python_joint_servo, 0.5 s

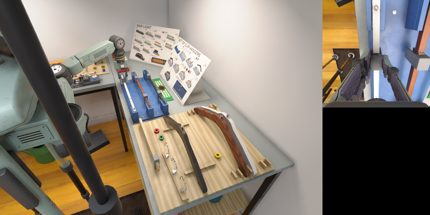R joints -100 100 84 76 81 99 116, 511 524 83, 0 0 -100, 100 -5 0, 21. Torso joints 603. Base. Camera 376 -520 681, 27 73 -63, 93 -37 -3
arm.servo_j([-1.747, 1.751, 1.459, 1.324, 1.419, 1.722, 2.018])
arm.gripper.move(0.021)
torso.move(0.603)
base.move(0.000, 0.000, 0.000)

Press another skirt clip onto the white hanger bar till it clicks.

arm.servo_j([-1.746, 1.754, 1.456, 1.316, 1.413, 1.726, 2.022])
arm.gripper.move(0.000)
